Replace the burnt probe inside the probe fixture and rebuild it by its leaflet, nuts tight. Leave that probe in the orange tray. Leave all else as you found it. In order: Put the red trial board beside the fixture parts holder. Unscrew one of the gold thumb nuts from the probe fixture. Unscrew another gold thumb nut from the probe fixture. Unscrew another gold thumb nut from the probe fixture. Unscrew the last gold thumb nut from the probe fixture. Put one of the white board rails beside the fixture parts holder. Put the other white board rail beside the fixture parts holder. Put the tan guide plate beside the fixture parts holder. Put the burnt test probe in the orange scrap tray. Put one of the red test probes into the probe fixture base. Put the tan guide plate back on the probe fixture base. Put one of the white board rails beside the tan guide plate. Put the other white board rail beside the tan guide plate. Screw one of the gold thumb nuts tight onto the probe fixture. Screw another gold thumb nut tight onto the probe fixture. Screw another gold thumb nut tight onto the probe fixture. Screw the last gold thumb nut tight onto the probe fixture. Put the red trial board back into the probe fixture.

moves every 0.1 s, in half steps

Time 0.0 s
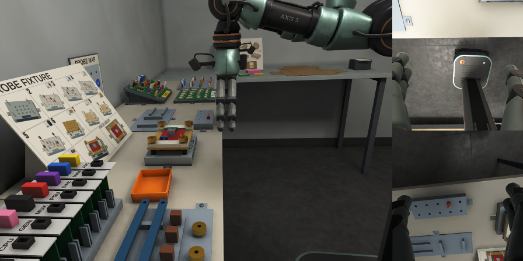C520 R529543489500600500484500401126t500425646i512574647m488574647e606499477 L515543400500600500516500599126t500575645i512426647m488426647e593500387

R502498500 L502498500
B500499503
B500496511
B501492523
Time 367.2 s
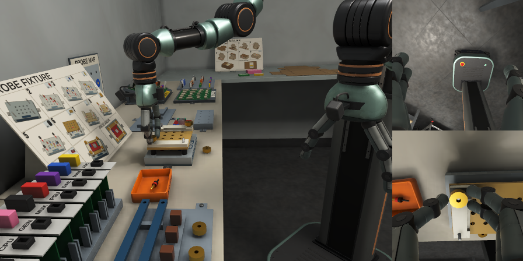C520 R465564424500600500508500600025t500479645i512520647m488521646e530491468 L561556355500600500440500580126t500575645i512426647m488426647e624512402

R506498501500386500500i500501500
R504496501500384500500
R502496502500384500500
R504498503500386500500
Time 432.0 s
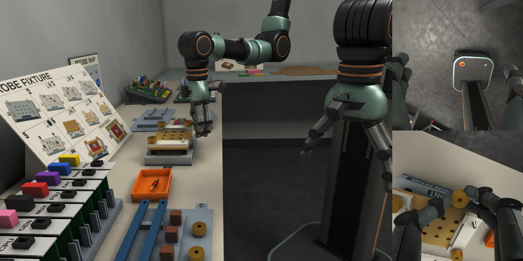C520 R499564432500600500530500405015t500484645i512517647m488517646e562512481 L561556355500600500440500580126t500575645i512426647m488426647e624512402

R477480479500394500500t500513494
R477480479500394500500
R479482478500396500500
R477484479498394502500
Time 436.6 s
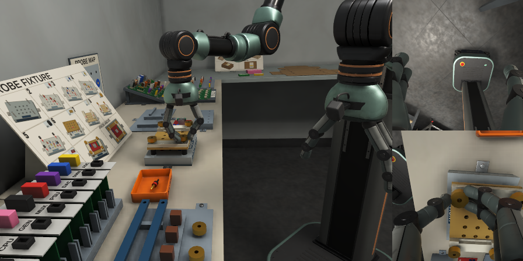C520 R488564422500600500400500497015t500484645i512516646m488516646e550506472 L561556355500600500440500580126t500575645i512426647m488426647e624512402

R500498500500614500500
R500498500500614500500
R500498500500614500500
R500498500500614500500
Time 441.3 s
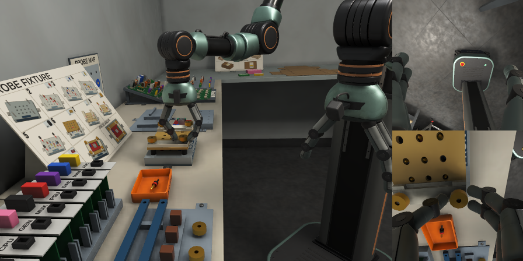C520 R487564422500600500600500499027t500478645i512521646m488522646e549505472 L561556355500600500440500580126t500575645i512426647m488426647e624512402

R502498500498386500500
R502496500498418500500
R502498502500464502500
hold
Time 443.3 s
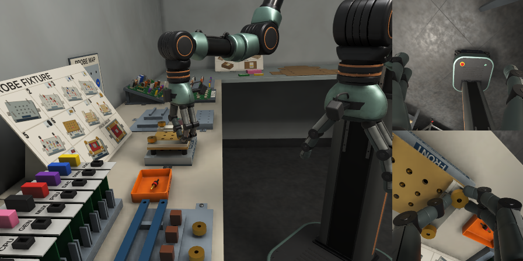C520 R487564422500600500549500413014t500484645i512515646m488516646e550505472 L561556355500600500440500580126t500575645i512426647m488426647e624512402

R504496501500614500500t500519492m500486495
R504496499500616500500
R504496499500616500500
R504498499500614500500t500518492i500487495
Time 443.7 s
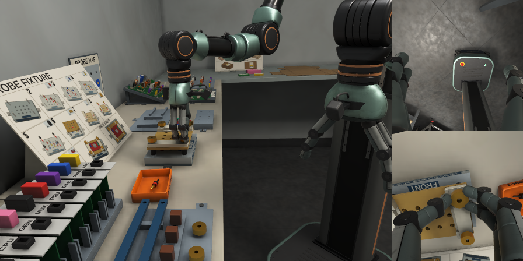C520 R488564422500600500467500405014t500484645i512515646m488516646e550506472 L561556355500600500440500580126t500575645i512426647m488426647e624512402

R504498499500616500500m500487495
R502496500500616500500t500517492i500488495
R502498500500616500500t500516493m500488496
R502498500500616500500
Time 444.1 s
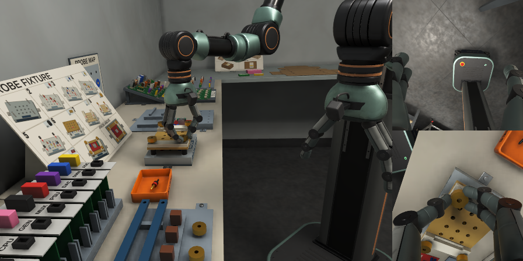C520 R488564422500600500412500453015t500484645i512515646m488516646e550506472 L561556355500600500440500580126t500575645i512426647m488426647e624512402

R502496500500616500500i500488496
R502498500500616500500
R500498500500614500500
R500498500500616500500
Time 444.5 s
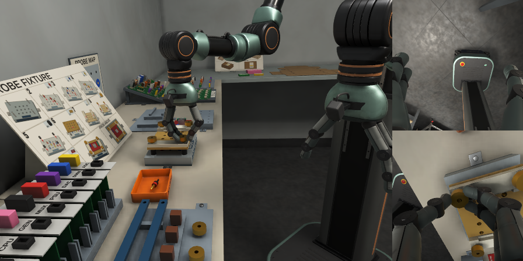C520 R488564422500600500410500543015t500484645i512515646m488516646e550505472 L561556355500600500440500580126t500575645i512426647m488426647e624512402

R500498500500618500500t500515494i500489496m500489496
R500498502500618500500t500514494
R500498502500614500500
R500498502500614500500
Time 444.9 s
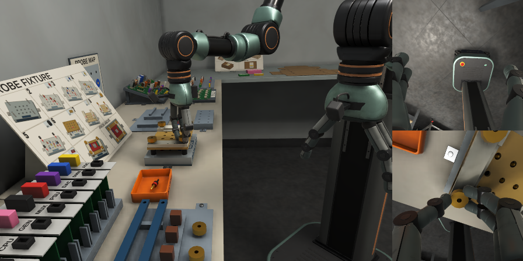C520 R488564421500600500464500593015t500484645i512515646m488516646e550505472 L561556355500600500440500580126t500575645i512426647m488426647e624512402

R500498502500614500500
R500498502500618500500
R501498504500616500500
R501498504500594500500
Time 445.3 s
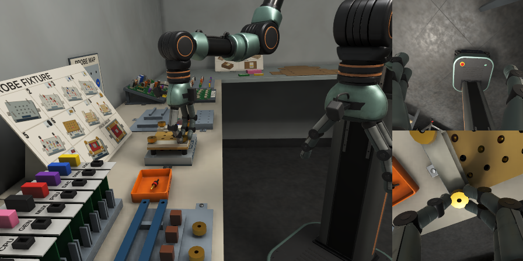C520 R487564421500600500547500589015t500484645i512515646m488516646e550505472 L561556355500600500440500580126t500575645i512426647m488426647e624512402

R502498502500548500500
hold
R502498502500502500500
hold
hold
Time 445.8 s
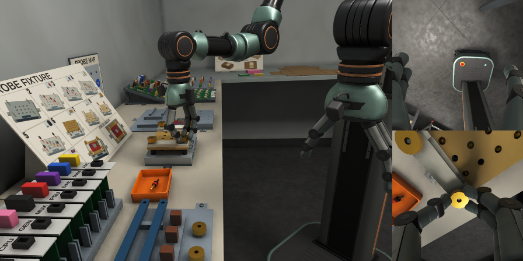C520 R487564421500600500564500576015t500484645i512515646m488516646e549505472 L561556355500600500440500580126t500575645i512426647m488426647e624512402

Rt500508497i500494498m500494498
R502496502500498500500t500501500i500499500m500499500
Rt500499500i500501500m500501500
R502498502500498500500t500498500i500503500m500503500
R502498502500490500500t500497500i500504500m500504500
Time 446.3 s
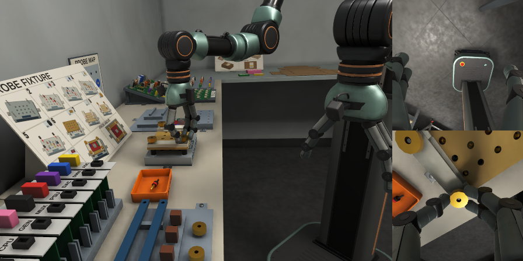C520 R487564422500600500564500577019t500481646i512517646m488518646e549505472 L561556355500600500440500580126t500575645i512426647m488426647e624512402

R502498502500474500500
R502498500500440500500t500498499m500502500
R504498499500406500500m500499500
R504498499500390500500m500499500
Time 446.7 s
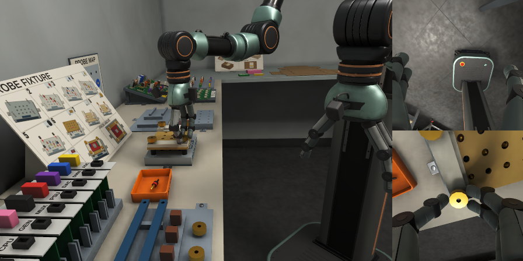C520 R487564422500600500536500593024t500479645i512520646m488521646e549505471 L561556355500600500440500580126t500575645i512426647m488426647e624512402

R504498501500384500500t500499500i500501500m500500501
R504498501498386500500m500501500
R504498501498386500500t500499501i500501500
R502498504500386500500i500501500
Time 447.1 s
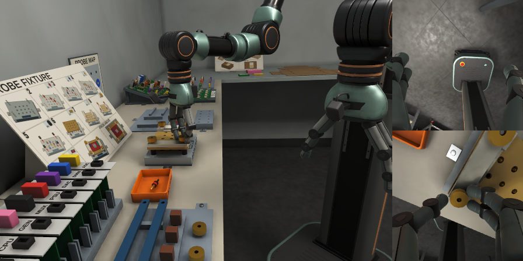C520 R488564422500600500446500584025t500478645i512521647m488521646e550505472 L561556355500600500440500580126t500575645i512426647m488426647e624512402

R502498504500384500500
R502498502500386500500
R502498502500382500500
R502498502500384500500
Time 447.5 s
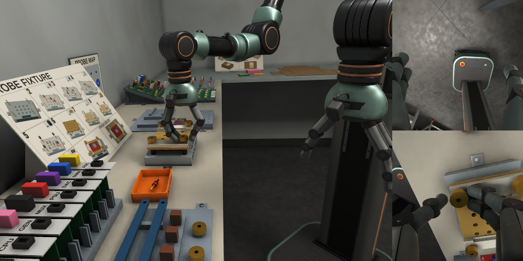C520 R488564422500600500403500525026t500478646i512521647m488521646e550505472 L561556355500600500440500580126t500575645i512426647m488426647e624512402

R502496504500386500500
R501498504500386500500
R500498502500386500500
R500498502498382500500
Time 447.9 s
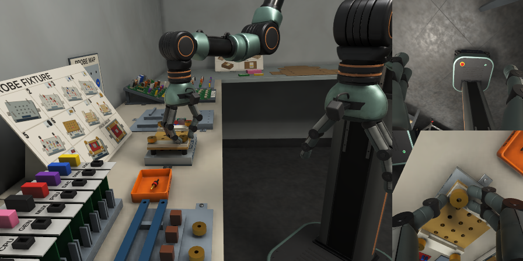C520 R488564422500600500424500435027t500478646i512521647m488521646e550505472 L561556355500600500440500580126t500575645i512426647m488426647e624512402

R500498502498386500500
R500498502500382500500
R500498502500382500500
R500498502500384500500
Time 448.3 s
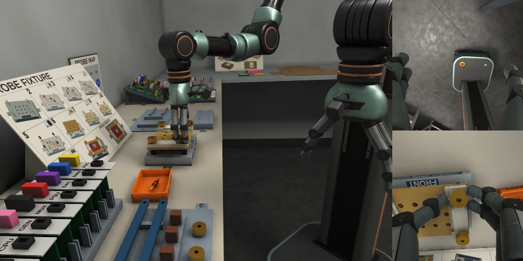C520 R487564422500600500497500400027t500478646i512521647m488521646e550505472 L561556355500600500440500580126t500575645i512426647m488426647e624512402

R500498502500384502500
R500496500500384502500
R502498500500382500500
R502498500500384500500
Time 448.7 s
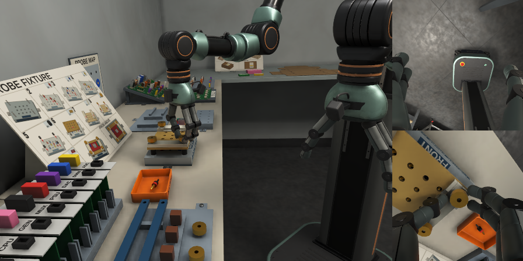C520 R487564422500600500574500432027t500478646i512521647m488521646e550505472 L561556355500600500440500580126t500575645i512426647m488426647e624512402

R500498500500386500500
R500498500500382500500
R502498500500384500500
R502498500500388500500
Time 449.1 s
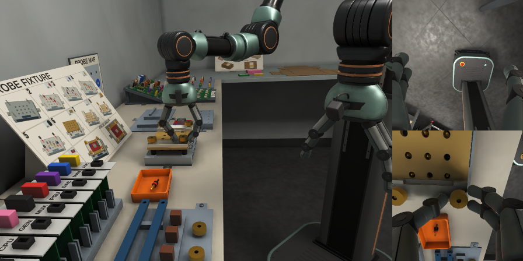C520 R487564422500600500600500510027t500478646i512521647m488521646e549505472 L561556355500600500440500580126t500575645i512426647m488426647e624512402

R502496500500418500500
R502496500500464502500
hold
hold
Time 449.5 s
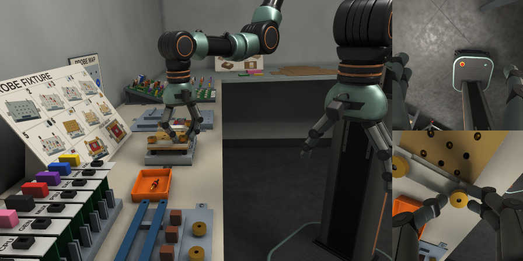C520 R487564422500600500589500546027t500478646i512521647m488521646e550505472 L561556355500600500440500580126t500575645i512426647m488426647e624512402

Rt500502500i500498500m500499500
Rt500505500i500495500m500496500
R502498500500502500500t500505500
R502498502500504500500t500504500i500495500m500496500
R502498502498510500500t500505498i500497499m500498499
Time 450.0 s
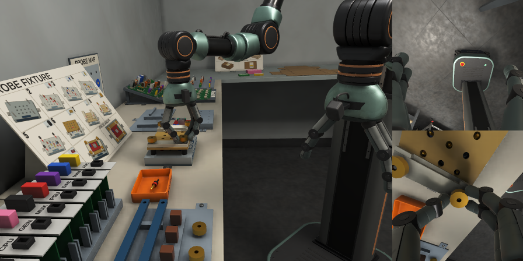C520 R487564422500600500590500544020t500481646i512518647m488518646e549505472 L561556355500600500440500580126t500575645i512426647m488426647e624512402

R502498502498524500500t500514494i500489496m500491497
R502498502500560500500t500523489i500483493m500484494
R502498502500596498500i500483493
R502498502500612500500t500523489i500482493m500484494
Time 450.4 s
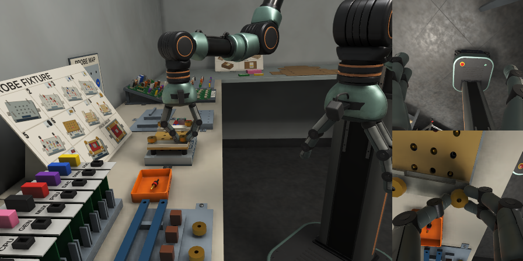C520 R487564422500600500600500504015t500483645i512516646m488515646e549505472 L561556355500600500440500580126t500575645i512426647m488426647e624512402

R502496504500614500500t500518493i500485495m500488496
R504496503500616500500t500515494i500488496m500491497
R504498501500616500500t500514495
R504498501500616500500t500514494
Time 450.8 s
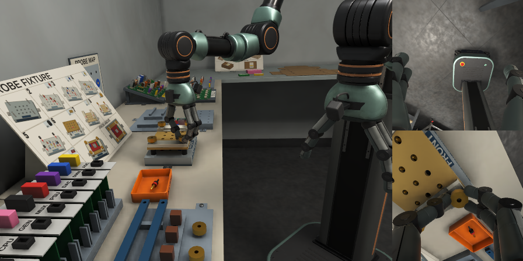C520 R487564422500600500577500436016t500483645i512516646m488516646e550505472 L561556355500600500440500580126t500575645i512426647m488426647e624512402

R504498501500618500500t500513495i500489496m500492497
R504498501500618500500i500490496
R504498501500616500500i500489496
R504498499500616500500t500512495i500490496m500493497
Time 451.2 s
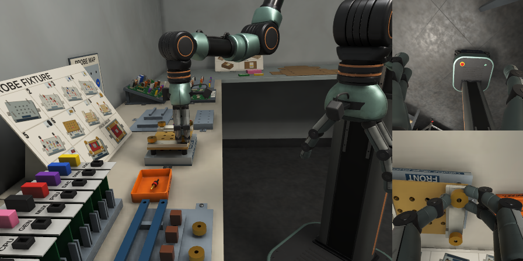C520 R487564422500600500502500400016t500483645i512517646m488516646e550506472 L561556355500600500440500580126t500575645i512426647m488426647e624512402

R504498499500614500500m500493498
R504498499500614500500
R502498500500616500500
R502498500500616500500
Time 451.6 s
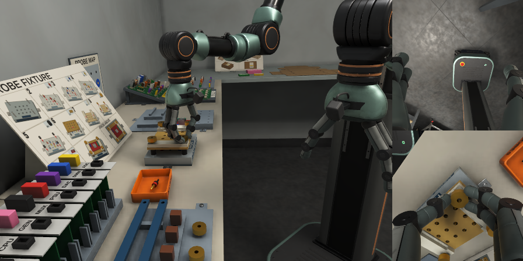C520 R488564422500600500420500440016t500483645i512517646m488516646e550505472 L561556355500600500440500580126t500575645i512426647m488426647e624512402

R502498500500616500500t500513495m500492497
R502498500500618500500
R502498500500618500500
R500498500500614500500t500514494i500488496m500491497
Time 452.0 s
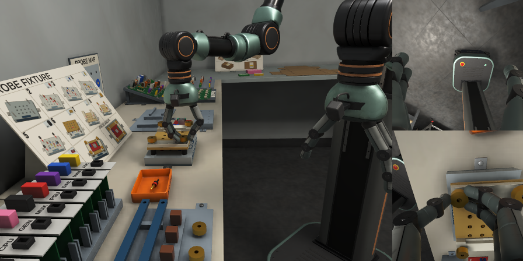C520 R488564422500600500401500510016t500483645i512517646m488516646e550505472 L561556355500600500440500580126t500575645i512426647m488426647e624512402

R500498500500614500500t500512495i500489496m500492497
R500498500500614502500
R500498500500614502500
R500498502500618500500t500513495
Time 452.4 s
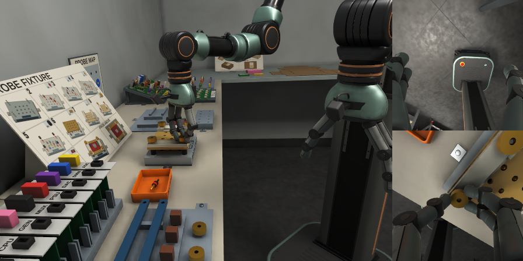C520 R488564421500600500451500587016t500483645i512517646m488516646e550505472 L561556355500600500440500580126t500575645i512426647m488426647e624512402

R500498502500614500500
R500498502500614500500
R500498502500618500500
R500498502500614500500
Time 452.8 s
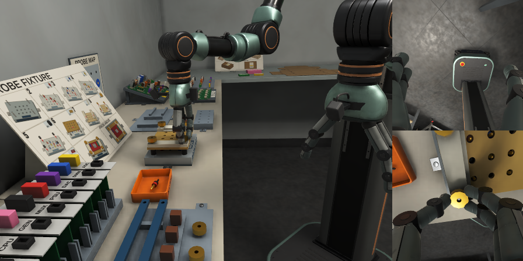C520 R487564421500600500522500597016t500483645i512517646m488516646e550505472 L561556355500600500440500580126t500575645i512426647m488426647e624512402

R500498502500580500500
R502498502500538500500
hold
hold
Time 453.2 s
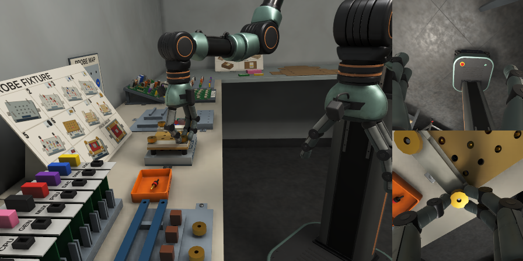C520 R487564421500600500565500576016t500483645i512517646m488516646e549505472 L561556355500600500440500580126t500575645i512426647m488426647e624512402

Rt500512496i500490497m500493498
Rt500505498i500495499m500497499
R502498502500498500500t500499500i500501500m500501500
R502498502500496500500t500498500i500502500m500502500
R502498502500490500500t500497500i500503500m500503500
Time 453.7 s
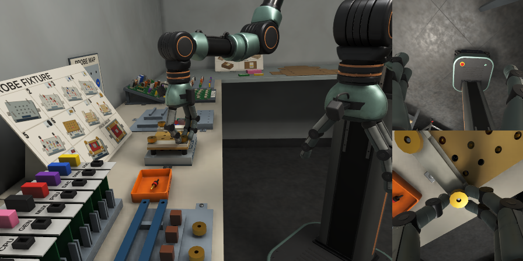C520 R487564422500600500563500578020t500481645i512518647m488517646e549505471 L561556355500600500440500580126t500575645i512426647m488426647e624512402

R502498502500476500500i500503500m500503500
R502498502500440500500t500498500
R502496500498404500500
R504496499498388500500t500499500m500501500
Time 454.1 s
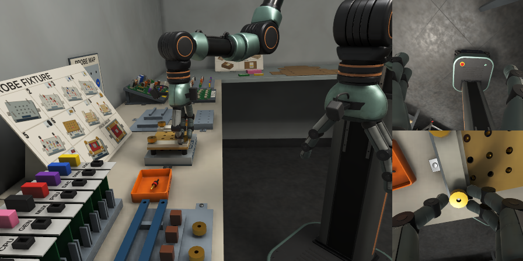C520 R487564421500600500516500599025t500479645i512521647m488520646e549505472 L561556355500600500440500580126t500575645i512426647m488426647e624512402

R504498501500386500500t500499500m500501501
R504498501500386502500t500499500
R502498502500384500500i500501500m500501500
R502498502500384500500m500501500
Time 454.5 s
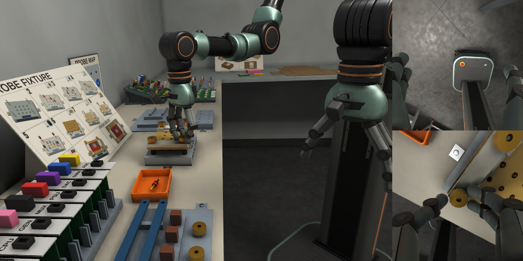C520 R488564422500600500437500577026t500478646i512521647m488521647e550505472 L561556355500600500440500580126t500575645i512426647m488426647e624512402

R502498502500384500500
R502498502500386500500
R502498504500382500500
R502498504500386500500
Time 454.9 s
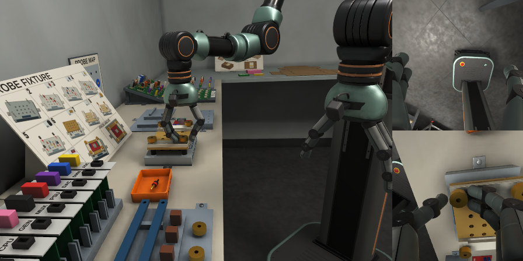C520 R488564422500600500400500504027t500478646i512522647m488521647e550505472 L561556355500600500440500580126t500575645i512426647m488426647e624512402

R502498504500384500500
R502498502500386500500
R500498502500384500500
R500498502500384500500
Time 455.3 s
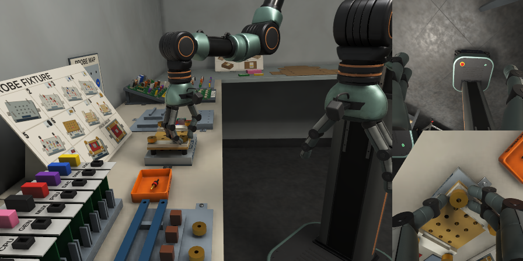C520 R488564422500600500431500428027t500478646i512522647m488521647e550506472 L561556355500600500440500580126t500575645i512426647m488426647e624512402

R500498502500386500500
R500498502500384500500
R500498502500382500500
R500498502500384500500
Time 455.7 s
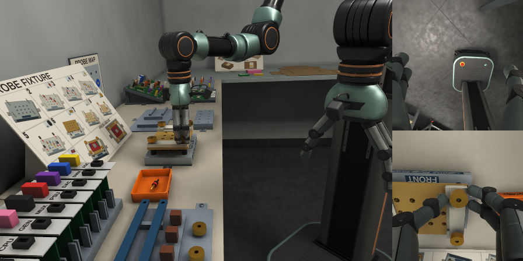C520 R487564422500600500509500400027t500478646i512522647m488521647e550505472 L561556355500600500440500580126t500575645i512426647m488426647e624512402

R500498502500388500500
R500496500500386500500
R500496500500382500500
R502498500500386500500
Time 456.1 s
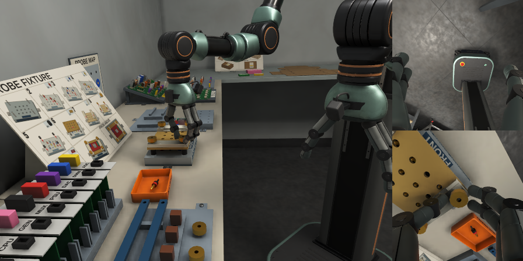C520 R487564422500600500581500441027t500478646i512522647m488521647e549505472 L561556355500600500440500580126t500575645i512426647m488426647e624512402

R502498500500386500500
R502498500500386500500
R502498500500384500500
R502498500500386500500
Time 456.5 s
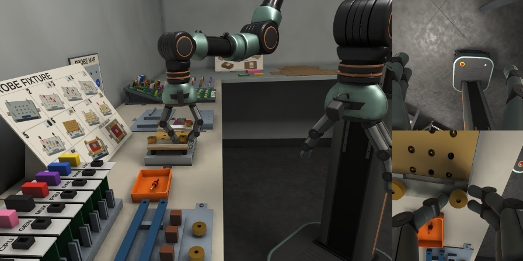C520 R487564422500600500598500521027t500478646i512522647m488521647e549505472 L561556355500600500440500580126t500575645i512426647m488426647e624512402

R502498500500420500500
R502498500500464500500
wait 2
Rt500502500i500498500m500498500
Rt500505500i500495500m500495500
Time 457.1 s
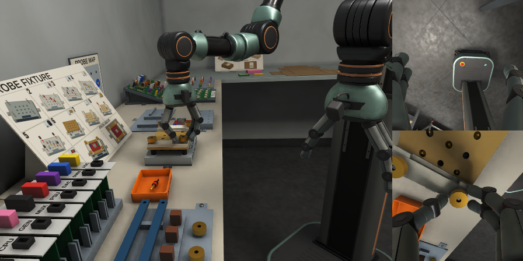C520 R487564422500600500589499545027t500478646i512522647m488521647e549505472 L561556355500600500440500580126t500575645i512426647m488426647e624512402

hold
R502498502498504500500t500502500i500498500m500498500
R502498502498512500500t500507497i500494498m500495498
R502498502500524502500t500515494i500489496m500489496
